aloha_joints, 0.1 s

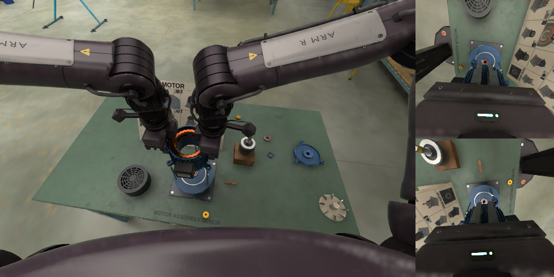R joints 117 17 -109 115 -70 19 109, 378 -23 1038, -2 -1 -100, -98 21 2, 12. L joints 121 34 -116 120 -71 18 75, 403 119 1039, -1 0 -100, 99 -15 -1, 12. Torso joints 780. Base. Camera 130 -1 1479, 57 -2 -82, -3 -100 0
[2.111, 0.586, -2.023, 2.100, -1.234, 0.314, 1.314, 0.11, 2.039, 0.302, -1.896, 2.014, -1.226, 0.340, 1.902, 0.11, 0.780, 0.000, 0.000, 0.000]

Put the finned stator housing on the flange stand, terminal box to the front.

[2.096, 0.540, -2.011, 2.081, -1.213, 0.309, 1.315, 0.11, 2.031, 0.251, -1.895, 1.969, -1.212, 0.332, 1.892, 0.11, 0.781, 0.000, 0.000, 0.000]
